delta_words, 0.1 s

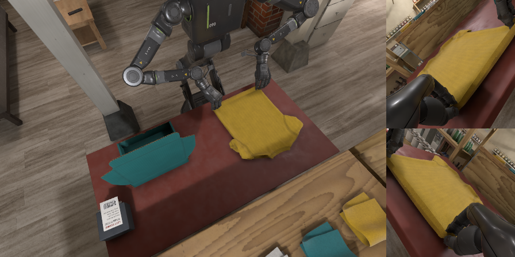R 89 906 644, 13 99 -11, 74 -17 -65, 0, tips 14 41 124, 19 53 126, 5 51 127, -13 49 122, -28 50 110. L 334 905 766, 1 99 -17, -5 17 98, 0, tips 16 -40 125, 21 -54 126, 5 -50 126, -13 -48 122, -28 -50 109. Base. Camera 932, -4 88 48, 100 5 0

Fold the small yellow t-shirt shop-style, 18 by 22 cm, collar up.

R left 2 away 1 tipaway 1 tipleft 1 open 28t501478500i502521500m499525501r499523500l499525501 L down 1 away 3 tipaway 1 open 27t499519499i501480499m499477500r499477501l499475501 B500500500
